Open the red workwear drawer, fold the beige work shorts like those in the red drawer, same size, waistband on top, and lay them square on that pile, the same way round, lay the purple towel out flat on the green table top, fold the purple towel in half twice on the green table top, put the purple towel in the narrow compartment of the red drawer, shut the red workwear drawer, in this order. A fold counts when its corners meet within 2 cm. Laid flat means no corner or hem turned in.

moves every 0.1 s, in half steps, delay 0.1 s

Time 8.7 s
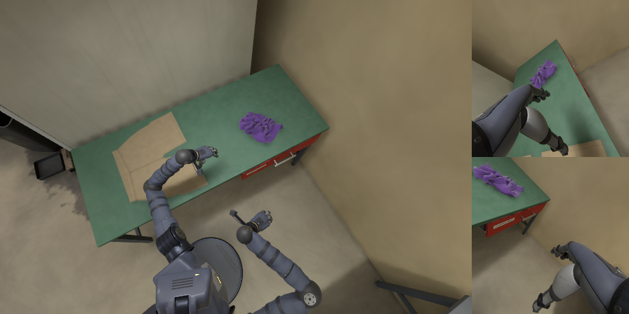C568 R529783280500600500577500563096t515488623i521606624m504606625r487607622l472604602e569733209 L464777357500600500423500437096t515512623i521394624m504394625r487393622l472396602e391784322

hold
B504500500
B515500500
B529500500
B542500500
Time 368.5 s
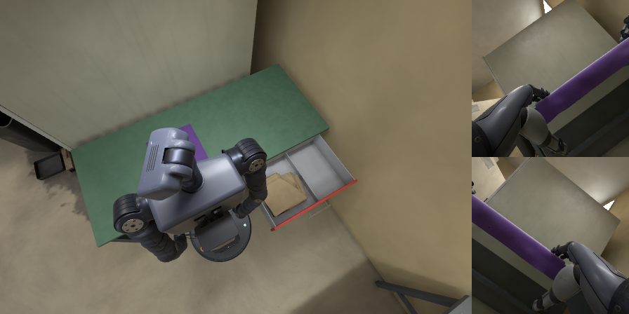C568 R476849338454563562462423551096t515488623i521606624m504608625r488607621l472603603e530765311 L412850303478564574518577439096t515512623i521393624m504392625r488393622l472397603e426762245

Rm500496501
Ri501498501 Li500503501m500505501
hold
Li500504501
Rm500496501 Lm500505501
Lm500506501
Li500504502
Ri500498501
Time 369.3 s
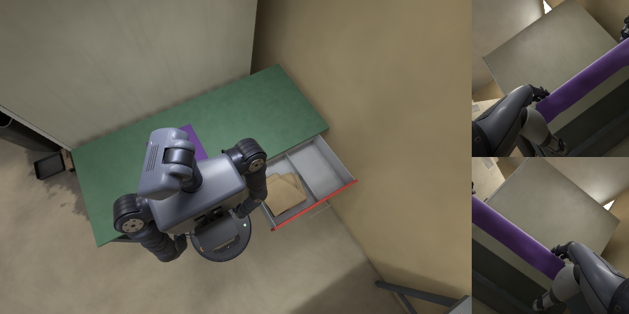C568 R476849338454563562462423551096t515488623i521607624m504607625r488607621l472603603e530765311 L412850303478563574518577439096t515512623i521393624m504393625r488393622l472397603e426762245

Rm500495501
R500504500
Ri500497501 Li500505501m500506501
hold
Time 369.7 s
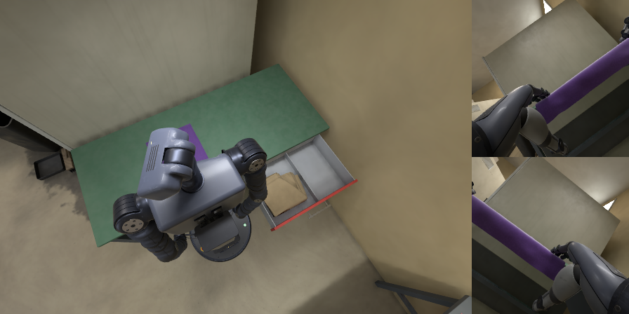C568 R476850338454563562462423551096t515488623i521607624m504607625r488607621l472603603e530765311 L412850303478563574518577439096t515512623i521393624m504393625r488393622l472397603e426762245

hold
Li500505502
Rm500494501 Lm500506502
hold
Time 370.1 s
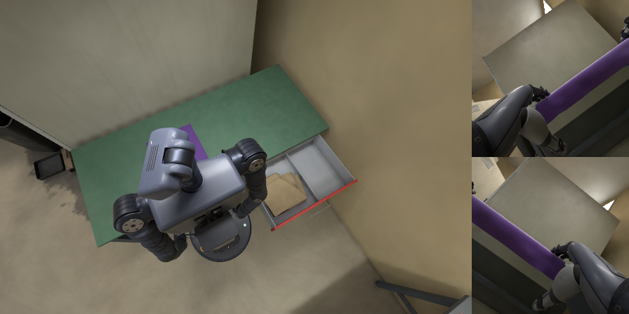C568 R476849338454563562462423551096t515488623i521607624m504607625r488607621l472603603e530765311 L412850303478563574518577439096t515512623i521394624m504393625r488393622l472397603e426762245

Ri500496501
Li500505501
Li500506501
Rm500494501
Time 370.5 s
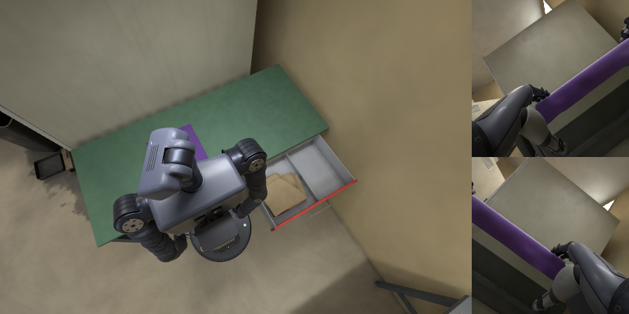C568 R476849338454563562462423551096t515488623i521606624m504607625r488607621l472603603e530765311 L412849303478563574518578439096t515512623i521394624m504393626r488393622l472397603e426762245

Li500507502m501506500
Li500509502
Li500510503
L500506500i500512503
R501504503 L499506502i500513503
R498504506i501496501m500493501 L498506503i500513503m500505501
R496504509 L496508507
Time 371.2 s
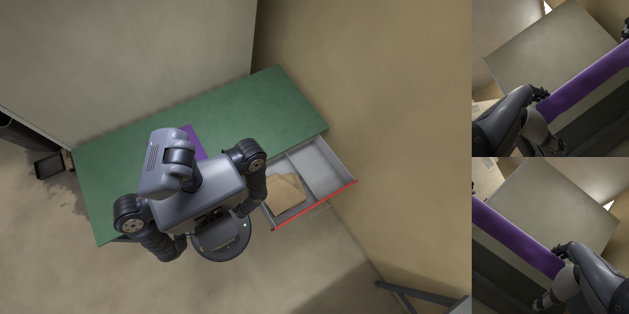C568 R476849338454563562462423551096t515488623i521606624m504607625r488607621l472603603e530765311 L412849304478563575518578440096t515512623i521397624m505395625r488393622l472397603e426761245

R494504513i500496501 L493508510
R493506515i500495501 L491508513m500503501
R493506515i500494502m500495501 L490508515m500502501
R493506515i500492502 L490508515i499511503
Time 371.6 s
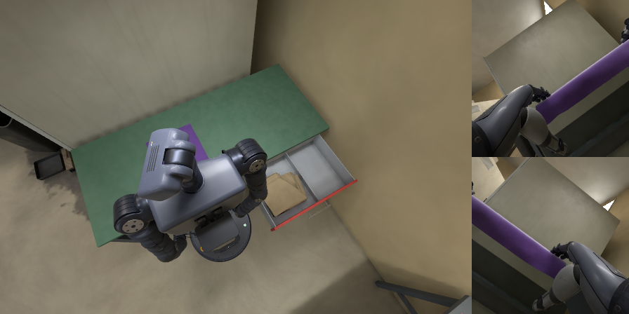C568 R475849340454563563463422551096t515488623i521604624m504605625r488607621l472603603e530765312 L411849305478563575518578440096t515512623i522398625m505396625r488393622l472397603e426762245

R494506517497500498500i500491503m499496502 L491508513m499501501
R494506517i500489503 L491508513
R496508514i500488503 L491508513
R497508512 L493508510m500501500
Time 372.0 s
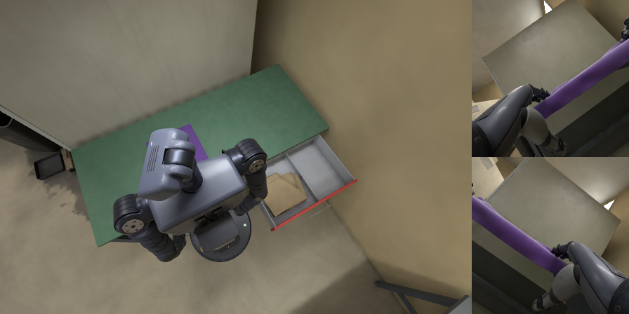C568 R473849343454563563463422551096t515488623i521603625m504605626r488607621l472603603e530765313 L410849308478563575518578440096t515512623i521397625m504395626r488393622l472397603e426762245

Rm500497500 L496508507
L497508505
Rm500498500
R500508504 Lm500500499
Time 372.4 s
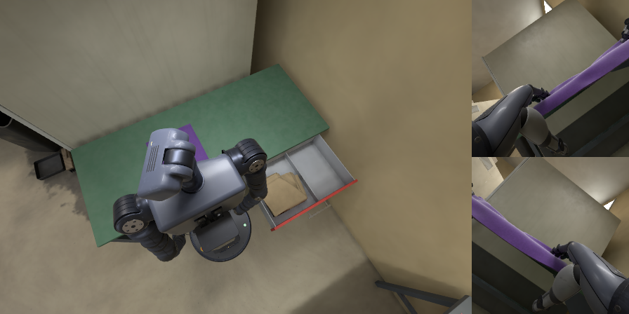C568 R473849343454563563463422550096t515488623i521603625m504605626r488607621l472603603e530765314 L409849309478563575518578440096t515512623i521397625m504395626r488393622l472397603e425762245

Ri499489502
Rm500499500
L496508502
Ri499489503
Rm499500500
Lm501500500
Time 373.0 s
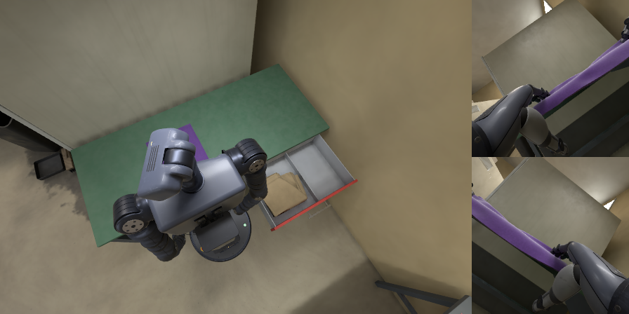C568 R473849343454563563463422551096t515488623i521603625m504605625r488607621l472603603e530765314 L409849309478563575518578440096t515512623i521397625m504394625r488393622l472397603e425762245

Lm501500501
Lm500499501
hold
Rm501500500
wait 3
Ri500488502m500501500
hold
hold
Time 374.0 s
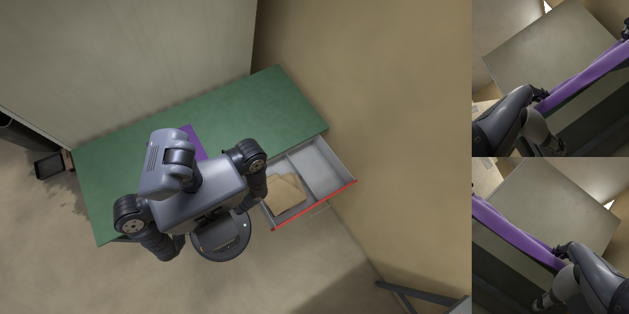C568 R473849344454563562463422551096t515488623i521603625m504607625r488607621l472603603e530765314 L409849309478563575518578440096t515512623i521397625m504393626r488393622l472397603e425762245

R501508503i500488503 Li499512502
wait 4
Lm500501499
hold
hold
hold
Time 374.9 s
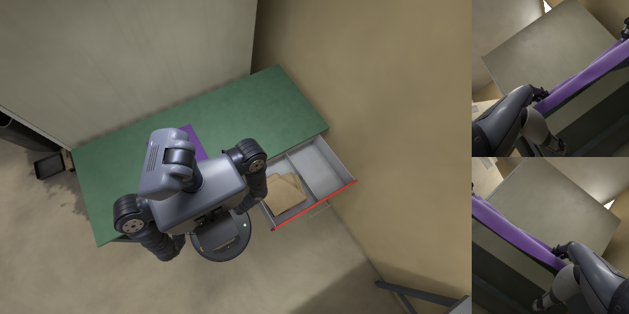C568 R473849344454563563463422551096t515488623i521603625m504607625r488607621l472603603e530765314 L409849309478563575518578440096t515512623i521397624m504393625r488393622l472397603e425762246

Lm500500501
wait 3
R501506503t500501501i499487503m500498500r500499500l500501500 Lt500499501i499513503m500502500r500501500l500499500
R501504503t500500501m500499500 L497504501t500500501i499512503
R501502503m500498500r500499500 L497502501t500499501i499513503m500502500
R501500503t500501500m500499500 L498500499m500502500
R502498501498502499500i500488502m500498500r500499500l500499501 L498498499t500498501i499512503r499501500l500501500
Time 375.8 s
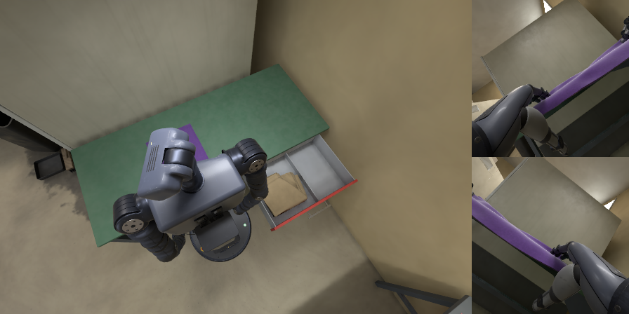C568 R473848344454563562463422551096t515489623i521601626m504605625r488606621l472604602e532765314 L409849309478563574518578440096t515512623i521399625m504395625r488394622l472396603e426761244

R502496501 L499496497498498499500
R503494499t500502501i499489502m500498500r500498500 L499494497t500499500i499511502m500501500r500502500l500501501
R504494498500500500500 L499494497500500500500l501502502
R502494497t500504501i500496501m500496500r500496500l500498501 L500494496t500496501i500502501m500503500r500502500l500501501
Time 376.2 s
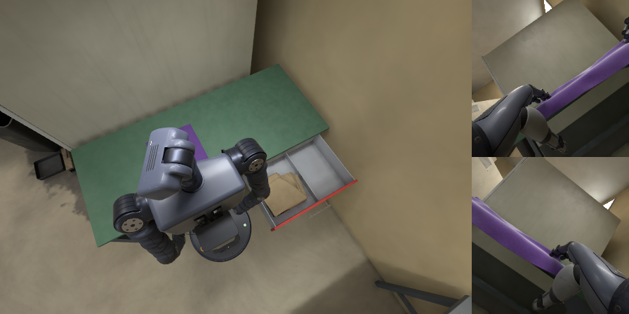C568 R473847344454563563463422551094t515490624i521594627m504603625r488604621l472602603e534764313 L409847309478563574519578440094t515509624i520405627m504396625r487396622l472397603e427760242

R502494497502500501500t500508502i500502500m500499501r500493500l500495503 L503494495502500501500t500494501i501497499m500501500r500507500l500505503
R502494497503500502500t500503500i501505498m500497500r500497500l500498501 L503494495t500486503i501500500m500503501
R502496494503500502500t500504500i500503498m500495500r500495500l500497502 L505494496504500500500t500495500i500498498m500505500
R500496493505500503500t500505499i500498498m500493499r500494500 L506496494506500502500i500503499m500508500r500504500l500502501
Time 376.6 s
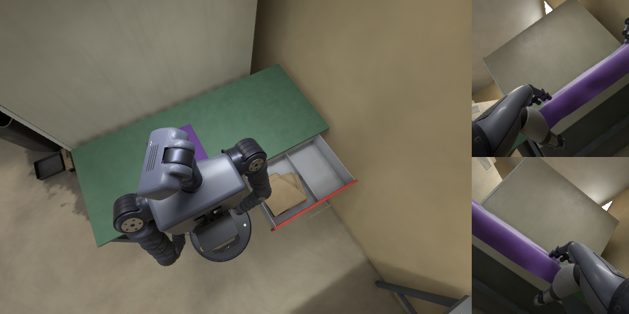C568 R473845343453561564464421550087t515496625i521596626m504600625r488599621l472598605e534764313 L410846308477562575518578441083t515500626i521405627m504399626r488403622l472402606e427760241

R500496493505500503500t500503500m500495500l500497501 L508498495508500503500i500505499m500510500r500504500l500502501
R499496494507500504500t500506500i500494500m500493500r500494500l500495502 L506498494508500503500t500496499r500507500l500505502
R502498494507500504500i500494500r500494500l500494502 L506496494506500502500t500494500i500500499m500501500l501507503
R502496494507500504500t500510500i500491500m500492500r500492500l500494501 L503494495506500502500t500486500i500505500m500502499r500505500
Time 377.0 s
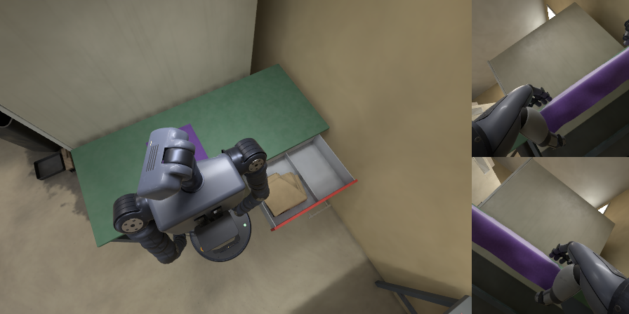C568 R473844342452557566466418546074t515502625i521591625m504592625r488591621l473591609e530765312 L411845307476558578517582445073t515498624i521410626m504410626r488409622l472407608e427761244

R503494495505500503500t500510500i500495500l500497500 L503494495508500503500t500498500i500502500r500502500l500505501
R504494498505500503500t500510500i500495500m500493500r500495500l499500499 L500494496508500503500t500495500i500508500m500511500r500507500l500504500
R503494499505500503500t500503500i500495500r500495500l499502498 L501494498t500497500i500509500m500511501r500505500l500502499
R501494498t500503500i500495500m500495500r500495500l499500498 L500494500503500502500t500497500i500505500m500505500r500505500l499502499
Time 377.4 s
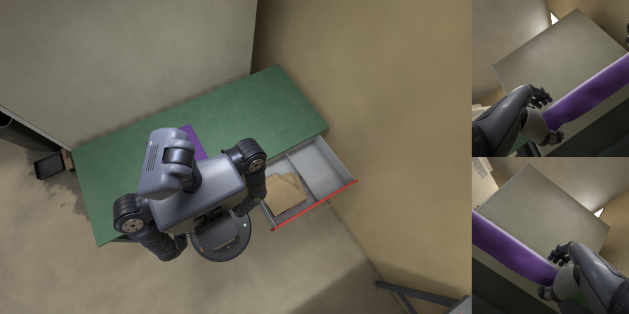C568 R474843341450553569469415543055t515513625i521583625m504583625r488583621l473583611e528765312 L411843306475553581515585449059t515490625i521416625m504416625r488415622l473416611e426762246

R501496498502500501500t500499500i500499500m500499500r500495500l499496498 L499496497t500497500i500505500m500504500r500505500l499504499
R501498498t500511499i500495500m500497500r500496500l500495499 Lt500497500l500502499
Rt500501500i500498500r500499500l500499500 L501500498501500498500t500496500l500502500
Rt500510498i500493499m500496499r500496500l500496500 L500500500t500493499i500504499m500502499r500507500l500506500
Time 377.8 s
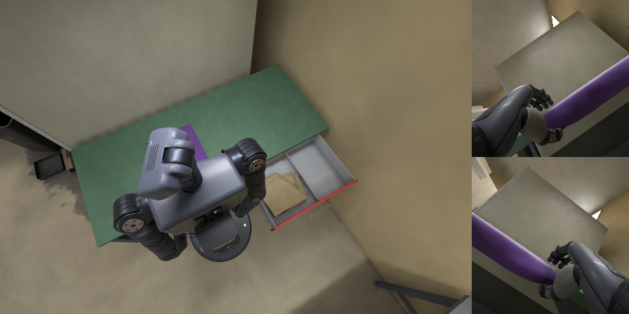C568 R474842341450552569469414542045t515518624i521578625m504580625r488577621l473579609e528765312 L411842306475552582515585450049t515486625i521422625m504422625r488421622l473419609e426762246

Rt500497500i500501500m500499500r500501500l500501500 Lt500498500i501500500m499500500r500501500l500501500
Li500499500m500499500
Lm500499500l500497500
Lt500501500
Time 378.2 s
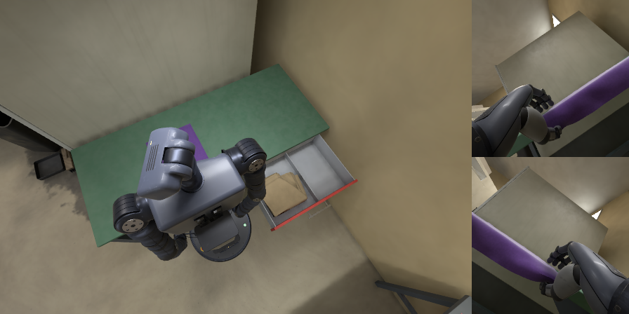C568 R474842341450552569469414542046t515517624i521578625m504578625r488578621l472580609e528765312 L411842306475552582515586451046t515484625i521423625m504422625r488422622l472420609e426762246

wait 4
R503502495 L503502495
R506502487 L507504490
R512506477498500499500 L511504479497500501500
R519506467497500498500 L518506469496500500500
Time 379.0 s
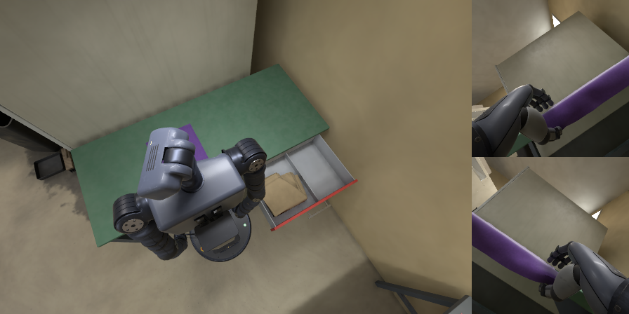C568 R475843339450552569469415542047t515516624i521578625m504578625r488578621l472580609e527765311 L412843304475552582515586450047t515484625i521423625m504422625r488422622l472420609e426762246

R522498459493500496500 L522498462492500497500
R519486460490500493500 L521484464489500495500
R514464475490500493500 L514464475488500497500
R507444493493500496500 L505444492491500499500
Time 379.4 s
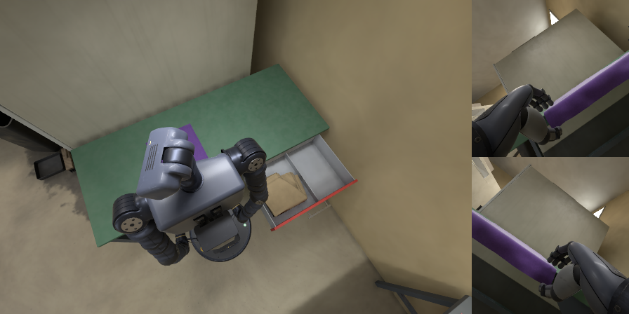C568 R479841331452558566466418547047t515516624i521578625m504578625r488578621l472580609e539761307 L416841296477558578517581445047t515484624i521423625m504422625r488422622l472420609e431755234

R499434509493500496500 L496434507492500497500
R490432520492500495500 L490432520491500496500e501440425
R478440534492498495500 L482440536489500498500e478454438
R471452545492498495500 L474452547492500497500e464472460
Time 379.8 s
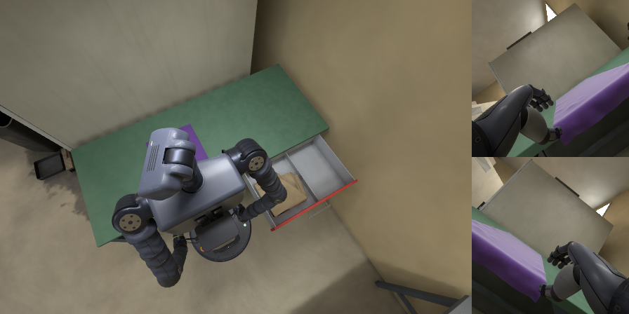C568 R478828333455564562463423552047t515516624i521578625m504578625r488578621l472580609e557754309 L416828299478564573518577438047t515484624i521422625m504422625r488422622l472420609e432743218

R467464558493500496500 L467464558492500497500e458490477
R467472562493500496500e515494514 L467472562492500497500e460500491
R465480565493500496500 L468480565492500497500
R466486564493500496500 L466486564492500497500
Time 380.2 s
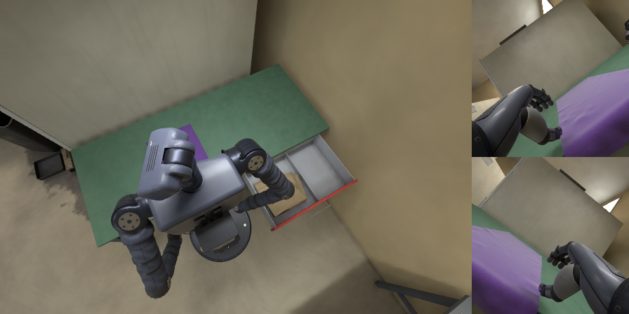C568 R471821345457569558459428556047t515516624i521578625m504578625r488578621l472580609e561752313 L409821311479569569520572434047t515484624i521422625m504422625r488422622l472420609e425742216

R465492565495500497500 L465492565494500498500
R460496565495500497500 L466496566494500498500
R459498564493500496500 L470498569494500498500
R458498561494500494500 L470498569492500497500
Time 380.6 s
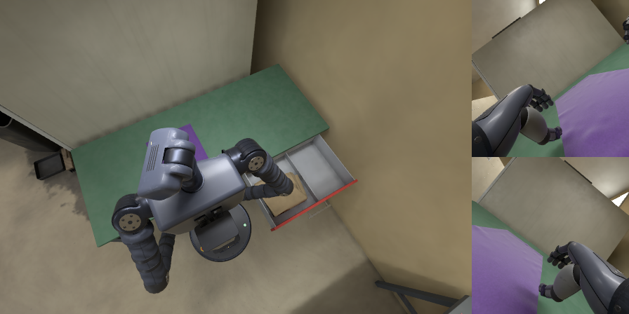C568 R463820359459573555457432559047t515516624i521578625m504578625r488578621l472580609e558754318 L402820325481573565521568430047t515484624i521422625m504422625r488422622l472420609e423748221

R458496561496500495500 L472498570492500497500
R458498561495500497500 L473498568494500498500
R458498561493500496500 L473498568494500498500
R458498561493500496500 L470498569494500498500
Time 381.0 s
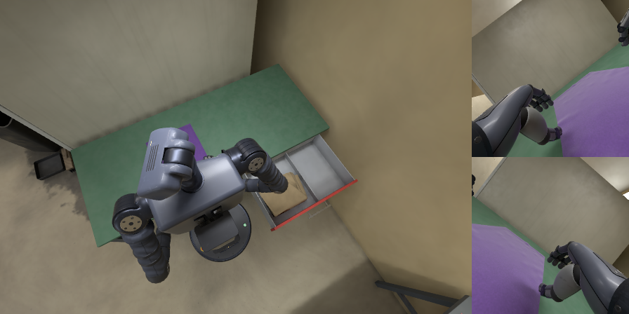C568 R455820372462577552455436562047t515516624i521578625m504578625r488578621l472580609e552758321 L396820340482577561522564426047t515484624i521422625m504422625r488422622l472420609e421754229

R458498561495500497500 L470498569494500498500
R460498562495500497500e459520512 L468498568492498497500
R463498564493500496500e458518513 L468498568492498497500
R463500564493500496500 L468500565494500498500
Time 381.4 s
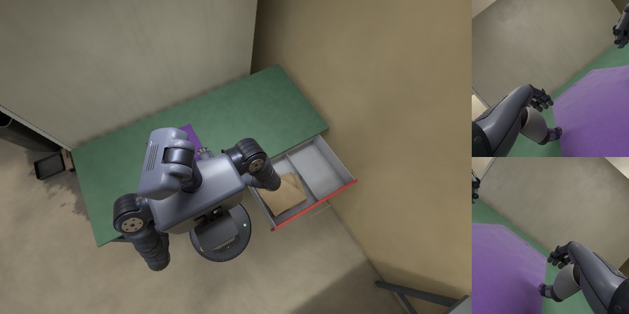C568 R446819385464580548453440564047t515516624i521578625m504578625r488578621l472580609e543763325 L389820355483580557524560423047t515484624i521422625m504422625r488422622l472420609e418761241

R465502565496500495500 L466502564494500498500
R465504565496500495500 L465504565494500498500
R464506563495500497500 L465506565494500498500
R466508564495500497500 L466510564494500498500
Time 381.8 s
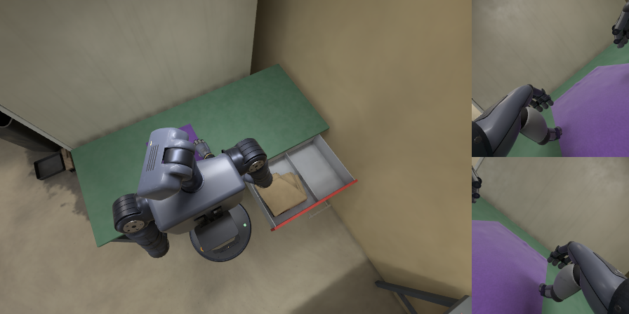C568 R438820399467583545451444567047t515516624i521578625m504578625r488578621l472580609e534766332 L382821368484583553524556421047t515484624i521422625m504422625r488422622l472420609e413765254

R466512564495500497500 L466512564494500498500
R466516564495500497500 L464516563494500498500
R467520562495500497500 L465520561494500498500
R466526559495500497500e447496552 L466526559494500498500
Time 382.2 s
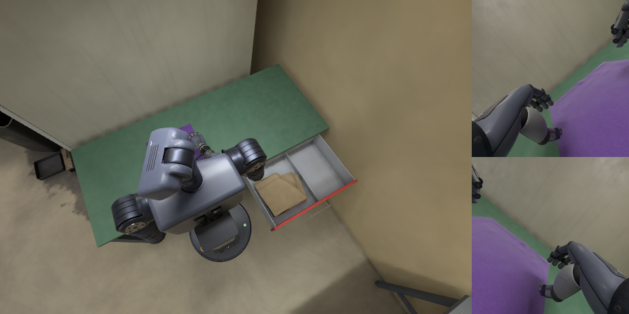C568 R431824413469585542449448569047t515516624i521578625m504578625r488578621l472580609e523766342 L375824382485586550525552418047t515484624i521422625m504422625r488422622l472420609e406767268

R474530547 L474530547
R484534532 L482534531
R492530516 L490530515
R496518507 L496518507
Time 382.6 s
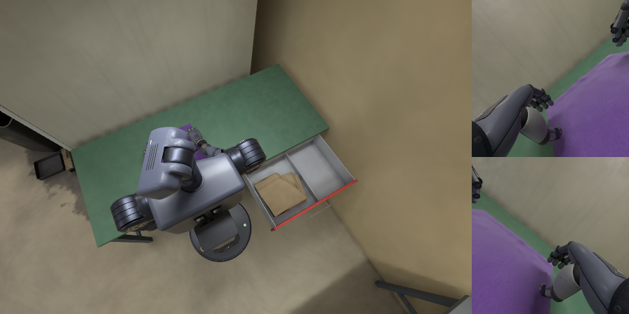C568 R426831422470586540449450570047t515516624i521578625m504578625r488578621l472580609e514766348 L370831391486587548525550417047t515484624i521422625m504422625r488422622l472420609e400767279

R499508502 L499508502
R500504500498500499500
hold
hold
